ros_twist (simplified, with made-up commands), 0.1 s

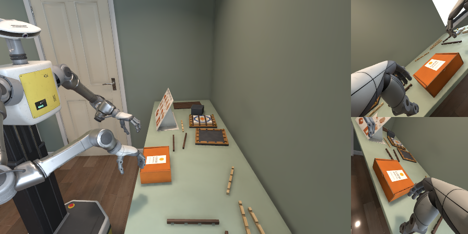R 598 -175 943, 0 0 -100, 79 61 0, 75, tips 11 6 134, 25 97 136, 6 97 136, -12 97 131. L 511 178 954, 34 -5 -94, -93 14 -34, 63, tips 12 -11 134, 25 -91 135, 6 -91 135, -11 -91 131. Base. Camera 875 -924 1524, -7 92 -39, 100 6 -2

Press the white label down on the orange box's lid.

finished: true
